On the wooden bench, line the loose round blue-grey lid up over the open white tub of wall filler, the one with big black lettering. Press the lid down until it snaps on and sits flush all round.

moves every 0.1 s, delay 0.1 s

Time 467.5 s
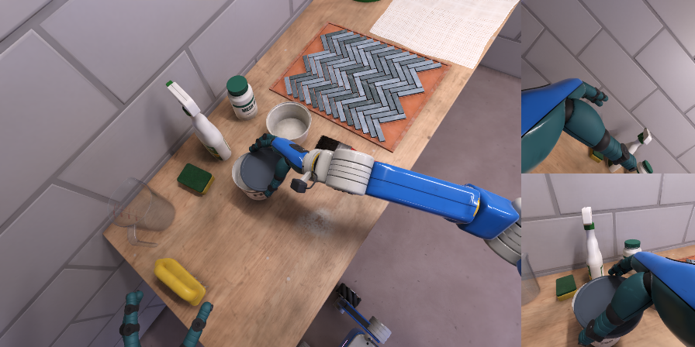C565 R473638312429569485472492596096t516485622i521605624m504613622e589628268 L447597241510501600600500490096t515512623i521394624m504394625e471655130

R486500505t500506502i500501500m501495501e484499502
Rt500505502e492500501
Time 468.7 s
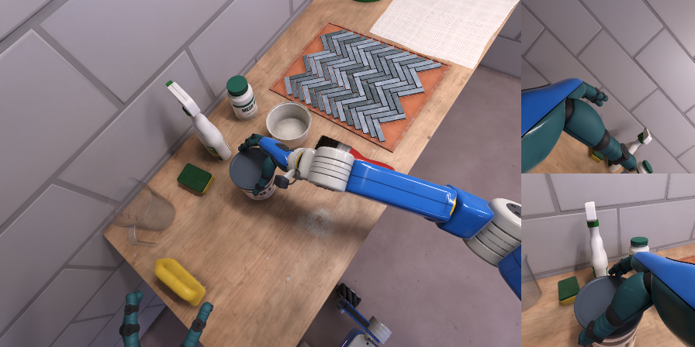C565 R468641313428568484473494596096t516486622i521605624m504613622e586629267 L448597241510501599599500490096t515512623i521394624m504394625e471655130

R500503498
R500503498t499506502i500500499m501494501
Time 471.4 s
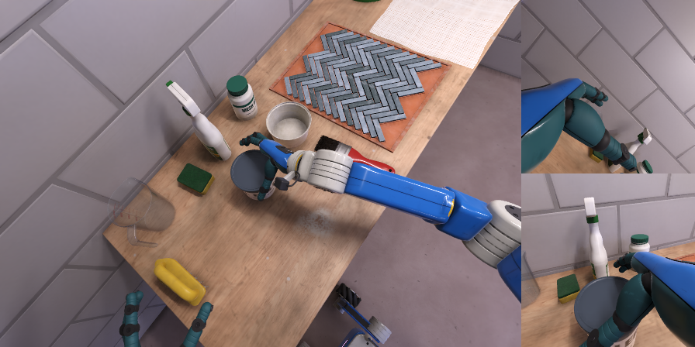C565 R468643313428568484473494596096t515470613i521622613m504624614e586630267 L447597241510501599599500490096t515512623i521394624m504394625e471655130

R498484496500501498500
R493482491499503494500
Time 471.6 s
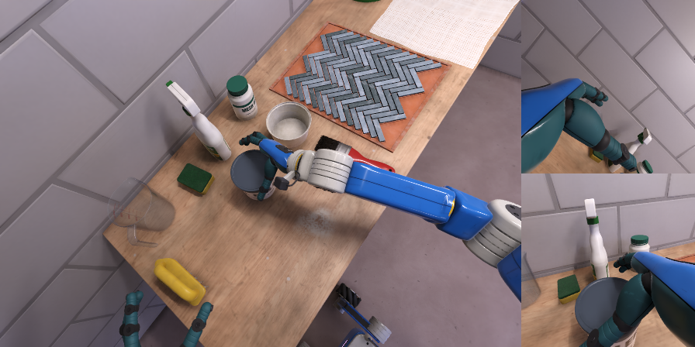C565 R468641313428568484473494596096t515470613i521622613m504624614e585629268 L447597241510501599599500490096t515512623i521394624m504394625e471655130

R488485487498505491500
R486489485498505490500
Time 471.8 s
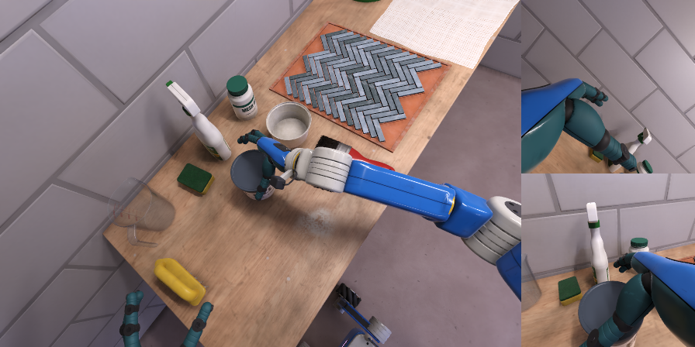C565 R466638311431571485475496597096t515470613i521622613m504624614e581627269 L448597241510501599599500490096t515512623i521394624m504394625e471655130

R489493487498504492500
hold
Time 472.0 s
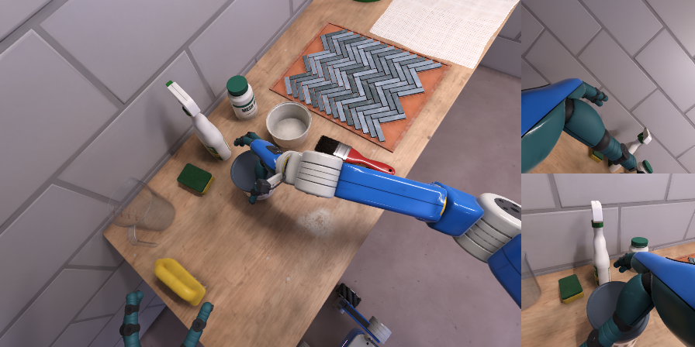C565 R464636308436575486478499598096t515470613i521622613m504624614e577625270 L447597241510501599599500490096t515512623i521394624m504394625e471655130

R499498497
hold
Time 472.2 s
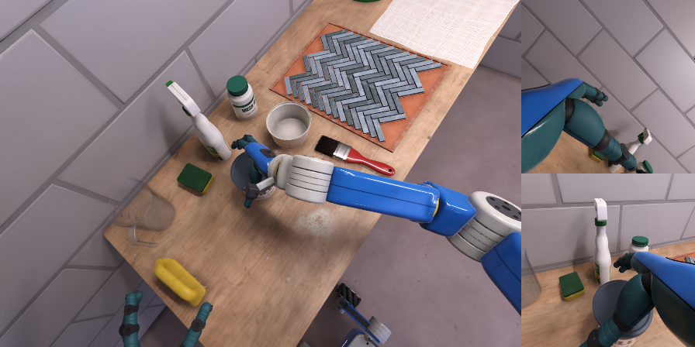C565 R463636307437577487479500598096t515470613i521622613m504624614e576625270 L447597241510501599599500490096t515512623i521394624m504394625e471655130

hold
Rt501500500
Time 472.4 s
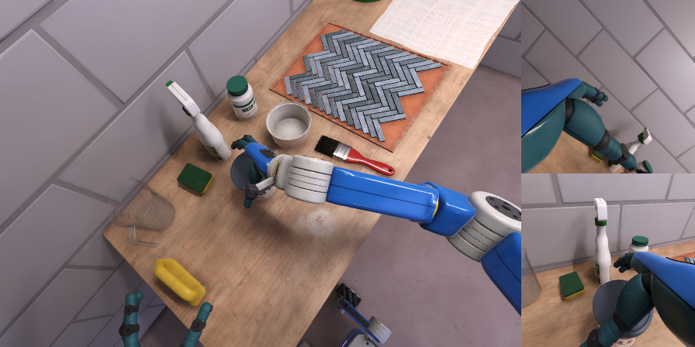C565 R463636307437577487479500598096t515470613i521622613m504624614e576625270 L448597241510501599599500490096t515512623i521394624m504394625e471655130

Rt518509504i501504498m500502500
Rt548539505i503510494m500506500
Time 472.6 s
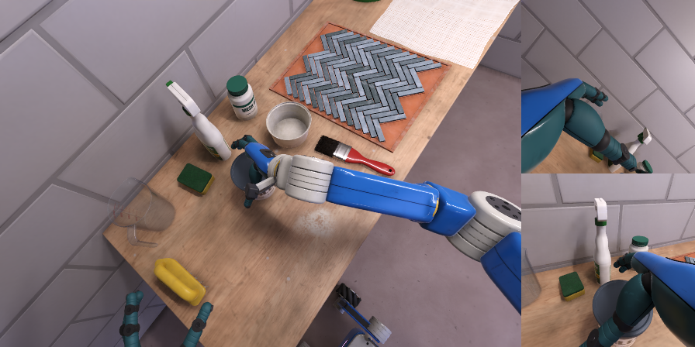C565 R463636307437577486479500598096t516471613i521622613m504624614e576625270 L447597241510501599599500490096t515512623i521394624m504394625e471655130

Rt563571492i504517488m500520495
Rt547593471i504513489m501525489
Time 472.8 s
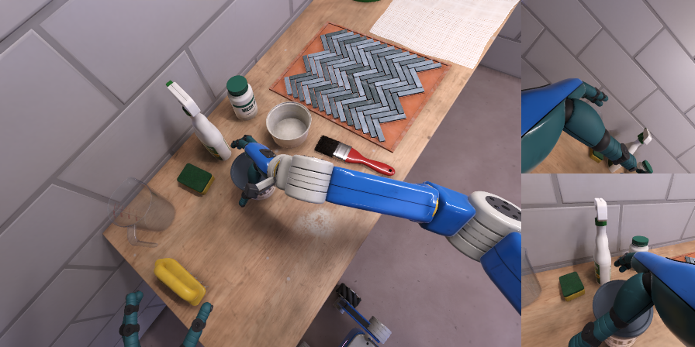C565 R463636307437577486479500598096t548491619i523629609m504629614e576625270 L447597241510501599599500490096t515512623i521394624m504394625e471655130

Rt504594458i503511490m501518491
Rt479567466
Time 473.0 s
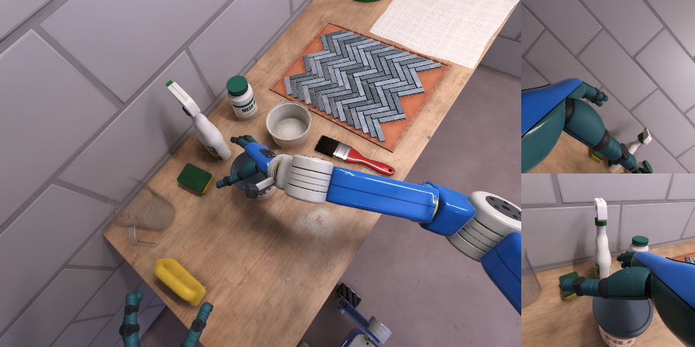C565 R463636307437577486479500598077t586551600i525639602m504647607e576625270 L447597241510501599599500490096t515512623i521394624m504394625e471655130

Rt475536481i501502498m500503497
Rt486510497i499479515m500493507
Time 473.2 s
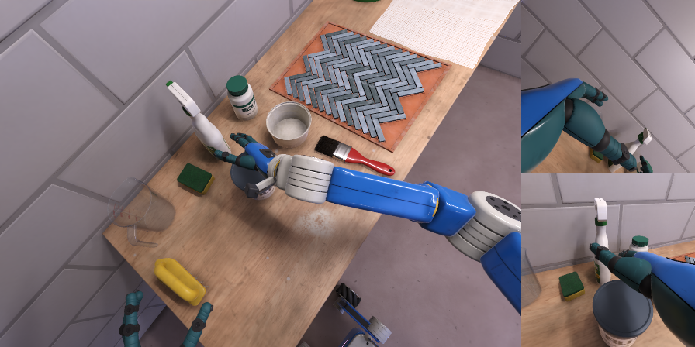C565 R463636307437577486479500598037t569595577i527644597m505651604e576625270 L447597241510501599599500490096t515512623i521394624m504394625e471655130

Rt495492511i496429518m500447523
Rt493479520i494404484m500400502
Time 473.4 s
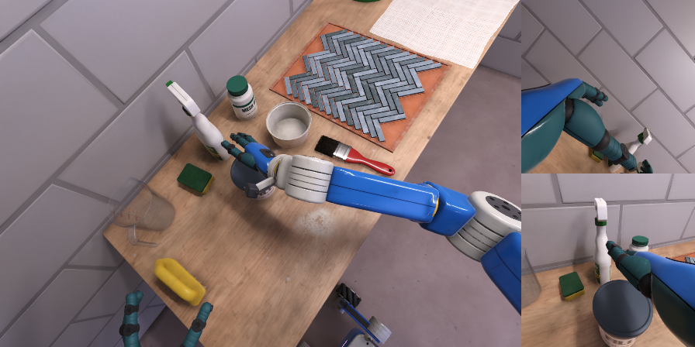C565 R463636307437577486479500598023t561600576i526630608m505647608e576625270 L447597241510501599599500490096t515512623i521394624m504394625e471655130

Rt481470523i496426451m501403458
Rt478475516i497468453m502443442
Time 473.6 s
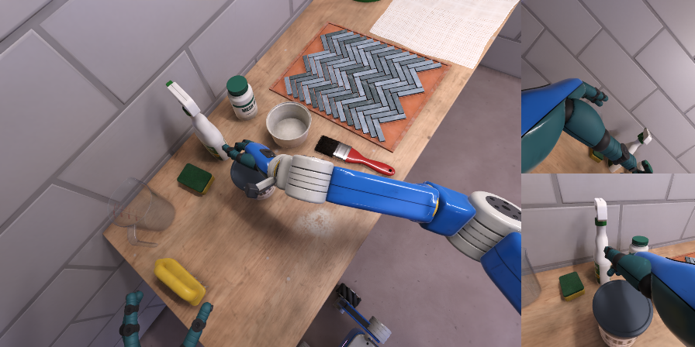C565 R463636307437577486479500598000t557587590i522555603m503572621e576625270 L447597241510501599599500490096t515512623i521394624m504394625e471655130

Rt482484508
Rt492496500i500500494
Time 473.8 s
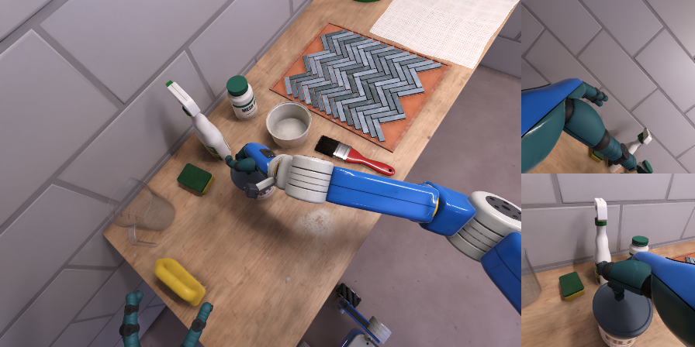C565 R463636307437577486479500598000t541571601i520541570m506540575e576625270 L447597241510501599599500490096t515512623i521394624m504394625e471655130

Rt497497501i500501495m500500493
R500500499t498498501m500501495
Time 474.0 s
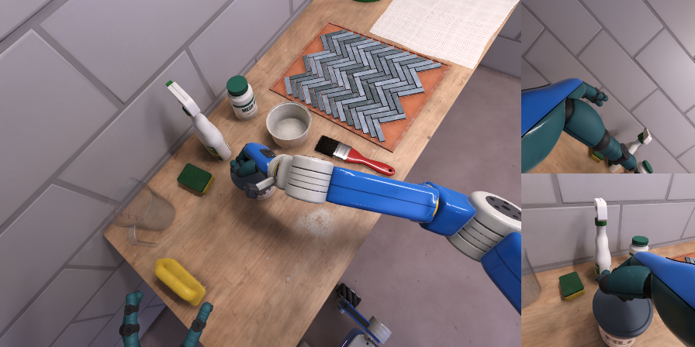C565 R463636307437577486479500598000t536568601i520541567m506539569e576625270 L447597241510501599599500490096t515512623i521394624m504394625e471655130

R500507499t499497501e498506496
R500516499
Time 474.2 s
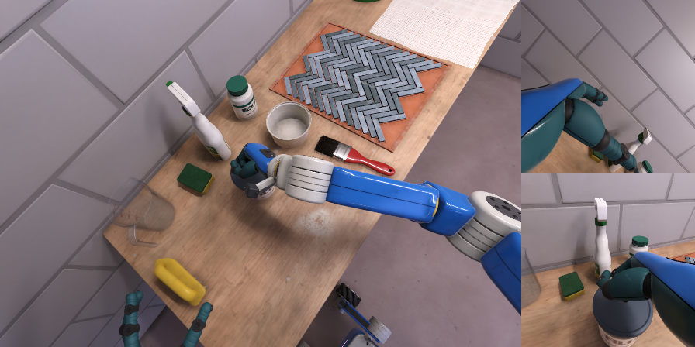C565 R463636307437577487479500598000t535566602i520542564m506540565e576626270 L447597241510501599599500490096t515512623i521394624m504394625e471655130

R500519499
R501517499t499500500
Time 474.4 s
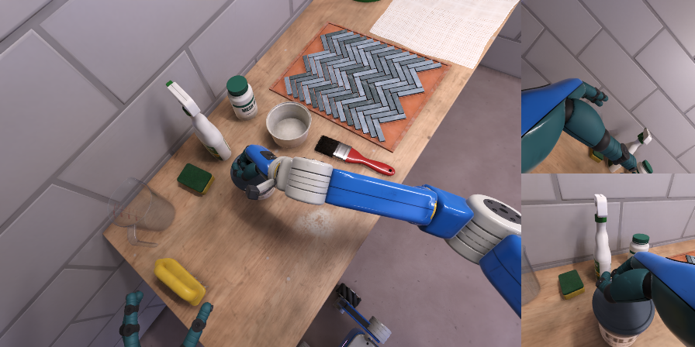C565 R463640307437577486479500598000t535565602i520542564m506540564e577628269 L447597241510501599599500490096t515512623i521394624m504394625e471655130

R501513498
R500510498
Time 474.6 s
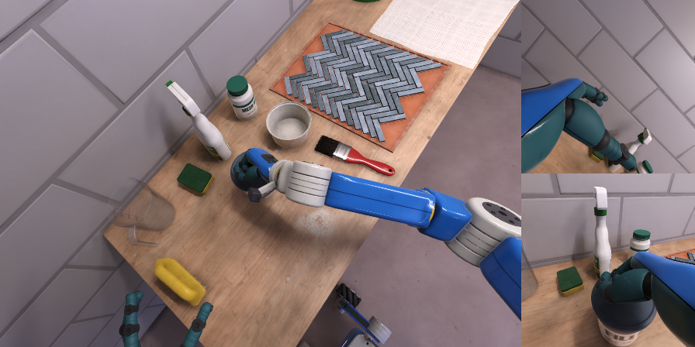C565 R463644307437577486479500598000t535565602i520542564m506540564e577629268 L447597241510501599599500490096t515512623i521394624m504394625e471655130

R500507498
R500506499
